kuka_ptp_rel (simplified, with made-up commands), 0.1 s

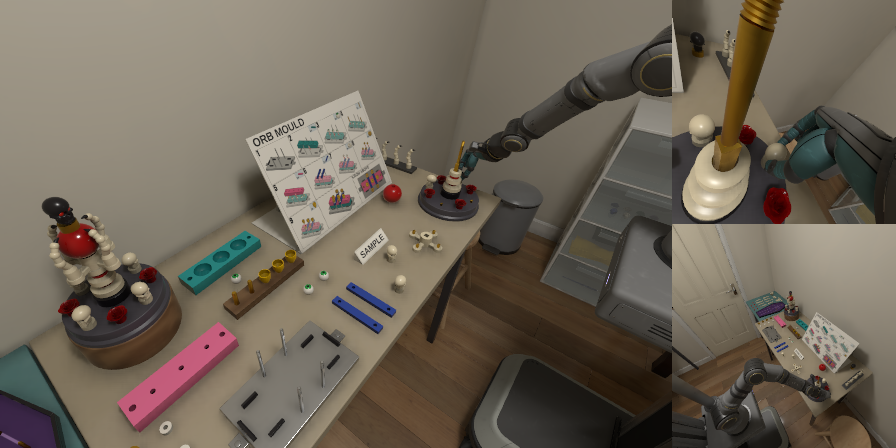R joints -10 44 -25 103 -18 -1 74, 579 -121 868, 24 19 -95, 60 -80 -1, 12, tips 13 22 104, 13 55 105, 6 37 53. Torso joints 578. Base. Camera 293 788 1400, 50 -59 -64, -76 -65 0

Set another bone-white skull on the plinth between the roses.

PTP_REL {A1 -0.02, A2 0.01, A3 -0.02, A4 0.01, A5 0.05, A6 -0.02, A7 -0.03}
GRIP(0.0)
